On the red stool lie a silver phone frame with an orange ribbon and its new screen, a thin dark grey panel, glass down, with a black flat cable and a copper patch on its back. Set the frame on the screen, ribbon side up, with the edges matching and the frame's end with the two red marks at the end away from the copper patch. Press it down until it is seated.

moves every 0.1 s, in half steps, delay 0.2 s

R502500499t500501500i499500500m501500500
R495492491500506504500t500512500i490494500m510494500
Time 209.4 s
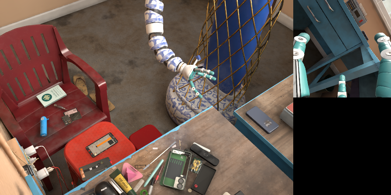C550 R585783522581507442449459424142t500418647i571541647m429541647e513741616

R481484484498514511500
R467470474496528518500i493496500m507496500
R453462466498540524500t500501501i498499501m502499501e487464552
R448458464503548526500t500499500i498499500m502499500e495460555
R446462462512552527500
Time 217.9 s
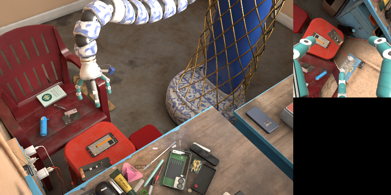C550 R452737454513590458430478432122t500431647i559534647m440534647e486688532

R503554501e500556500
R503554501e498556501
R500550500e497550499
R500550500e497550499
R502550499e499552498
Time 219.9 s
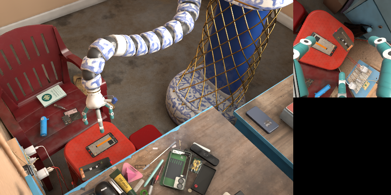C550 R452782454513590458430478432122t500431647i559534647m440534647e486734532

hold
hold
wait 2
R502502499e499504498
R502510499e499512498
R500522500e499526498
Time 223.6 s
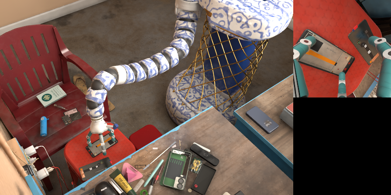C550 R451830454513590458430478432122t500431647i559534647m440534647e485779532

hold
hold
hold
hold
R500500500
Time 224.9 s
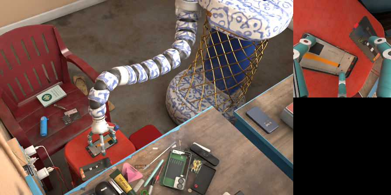C550 R451832455506589455420478445121t500431646i559534647m441534646e489785536

R518500521494560500500m499500501e568520535
R516498520494558502500e554524536
R513498517495554504500e526536537
R513498517496552501500m498498500e511536534
R515500518496558501500e504540528
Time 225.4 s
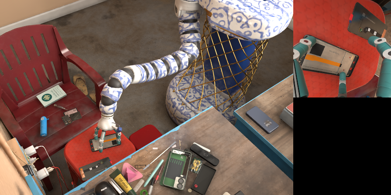C550 R453832459488588453405476479121t500431647i559534647m441535647e499789542

R515500522494568502500m499499500e507538519
R513502525495578504500e516542503
R511502524493584505500e530540478
R509500520494586507500e555530452
R505500519496588506500m499500499
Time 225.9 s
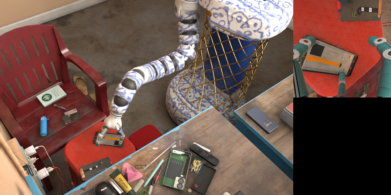C550 R456832464463585463409474532121t500431646i559534647m442535647e503798546

R502500516498584505500m498499499
R502500516498580507500t500501500
R500500513499574509500m496499500
R503500514501566508500m497499500
R506500511502560506500m496499500
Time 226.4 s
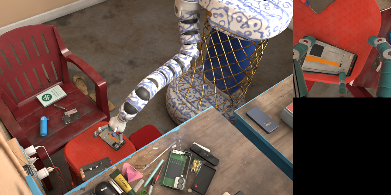C550 R455831468445583489444473578121t500431646i559534647m442535647e520797531

R508502510502556506500
R508502510504554505500
R510502509505552507500
R507502508504552505500t500500501m496498499
R507502506504552505500m496498499
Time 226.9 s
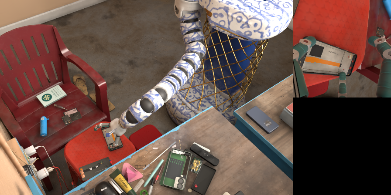C550 R455831471443581511477472593121t500432646i559534647m441535647e532790517

R505502507506550504500
R505502507506546504500m495499499
R503502508506542504500m495499499
R503502508506536504500
R503496508505524502500
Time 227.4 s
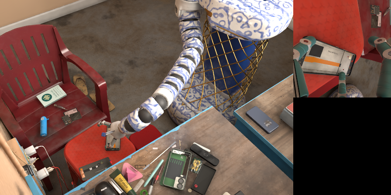C550 R457831472449579532515471595121t500431647i559534647m442534647e532775502

R502492506505510502500m494499499
R501486504504496500500
R502480499504482500500
R501478497503470501500m501501501e542528516
R501480497503464503500m503501501e545540530
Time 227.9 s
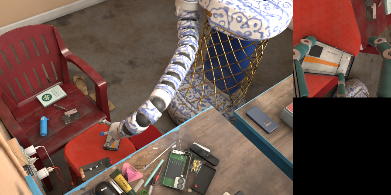C550 R457830473450578538522469592123t500432647i559534647m437533646e530770500

R499482498501460504500m504501501e543548535
R499484498502458506500e536558544
R500486496502458506500e526558548
R500486496500456506500e516558554
R500492496500456504500e504554563
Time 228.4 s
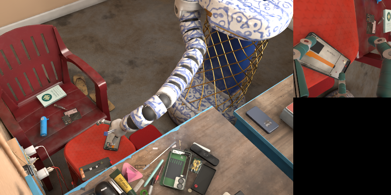C550 R457826472441577524497468595122t500431647i559534647m440534647e538778506

R500494496500454504500
R500496496500454504500
R501496497501456504500t500505500i496498500m505497500
R503494497500460504500t500511500i490495500m510494500
R501494497500464504500i490495500m510494500e449532570
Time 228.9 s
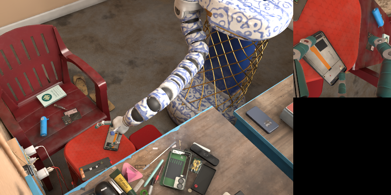C550 R457825470433575501465467588120t500432647i559534647m441534647e537792523

R503496497499466503500t500508500i496498500m504498500
R503498497499466503500i497498500m503498500
R504504499501466502500t500496500i496497500m505498500
R501502497499468503500t500497500i498498500m502499500
R499502498498466501500
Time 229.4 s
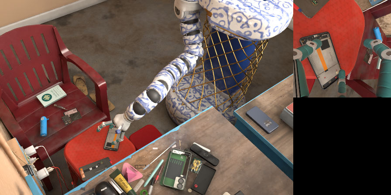C550 R457824468433573485446466577099t500444647i550529647m450529647e527797535

R499500498498460501500t500505500i495497500m505497500
R502498499498450501500t500504500i500501500m499500500
R502500499499444503500t500504500i496498500m504498500
R502498499496438501500t500500499i503502500m497502500
R502500499494434502500
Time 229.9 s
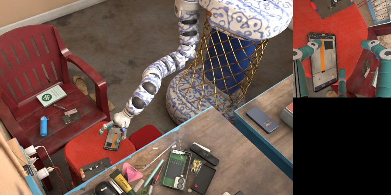C550 R458825467439572466426465558093t500444647i546527647m454527647e511801549

R501500502494430502500
R504498499494426502500
R503498501494422500500
R499496503492422501500
R499496503491432499500
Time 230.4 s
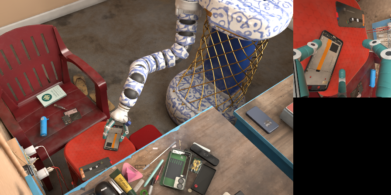C550 R461825466465570437408463511096t500444646i549528647m451528647e490806569

R498492501491448499500
R498492501496468500500
hold
hold
hold
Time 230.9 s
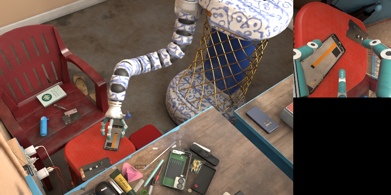C550 R461825466489567427409463480097t500444646i549528647m451528647e481810574

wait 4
R501496497
hold
hold
hold
R503504503
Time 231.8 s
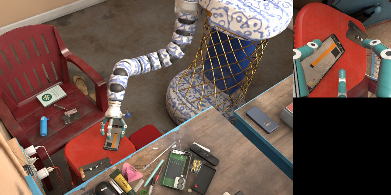C550 R461825466490567426409463479097t500444646i549528647m451528647e481810574

R505508509
R507514512498502501500
R508516516
R508518516
R506520515
R503520509
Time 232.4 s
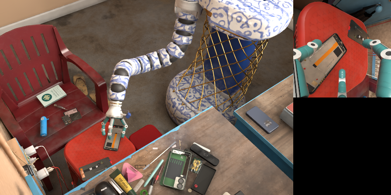C550 R462826468489566426409463480097t500444646i549528647m451528647e481812577

R502520506
R503514501
R502510499t500507501i495497500m505497500
R502506499t500513501i490494500m510494500
R502506499t500512500m510494500
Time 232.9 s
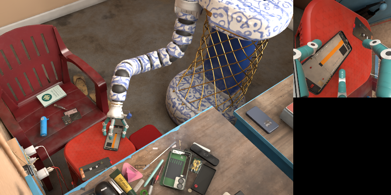C550 R463831470489566426409463480097t500444646i549528647m451528647e481815579

R502504499t500510500i490494500m510494500
R502504499t500503499i495497499m505497499
R500504500t500505499i493496499m508494499
R500506500
hold
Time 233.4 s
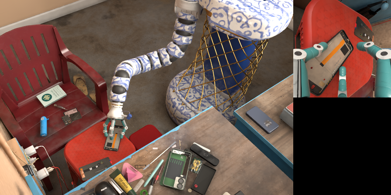C550 R463832470489566426409463480072t500457647i537521647m461524647e481816580

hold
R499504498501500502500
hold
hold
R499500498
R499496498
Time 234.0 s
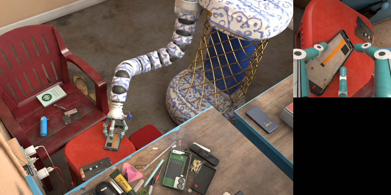C550 R463832470489567426409463480068t500457646i532519646m462526647e481816579

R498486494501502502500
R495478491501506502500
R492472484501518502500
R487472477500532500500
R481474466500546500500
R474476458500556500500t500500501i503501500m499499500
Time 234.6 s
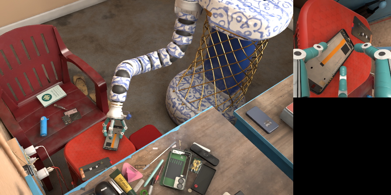C550 R461829468484567427408463486067t500457646i532519646m464524647e483812576

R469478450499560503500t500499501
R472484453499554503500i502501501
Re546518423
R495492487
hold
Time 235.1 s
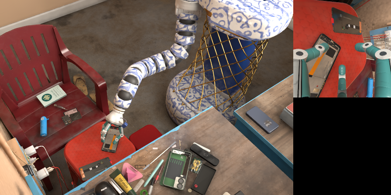C550 R455825459459567438409463520065t500459647i535520646m465520646e495808560

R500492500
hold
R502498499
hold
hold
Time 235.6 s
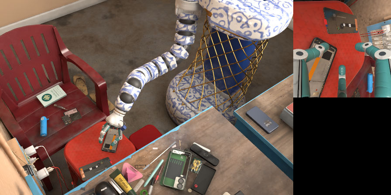C550 R454824458456566439410463524065t500460647i535520647m465520646e496811557

R505498509500490500500t500492500i507504500m493504501
R511498517502478499500t500484500i514508500m486508501
R517498528502464499500m488507500
R521498533502454499500
R519498534502452499500m497502499
R518498532500454500500
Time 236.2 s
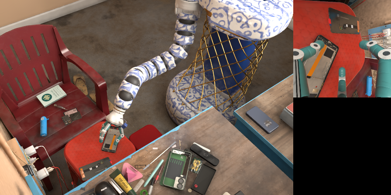C550 R457824461465567435408463511092t500445647i547527647m454527647e490812564

R515502524499462498500
R511506519497472499500
R508504510
R504502505498492501500
R503498501
